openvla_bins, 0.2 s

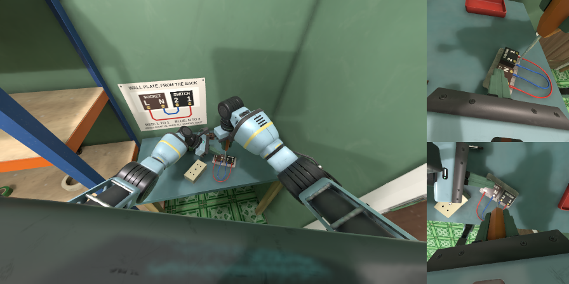R 61 18 659, 0 66 75, 87 -37 33, 23. L 23 58 765, 80 43 41, -4 73 -68, 0. Base. Head 6 47. Camera 1444, 0 -68 -73

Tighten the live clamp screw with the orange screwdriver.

125 128 128 129 77 70 0 128 128 128 128 128 128 0 128 128 128 128 128
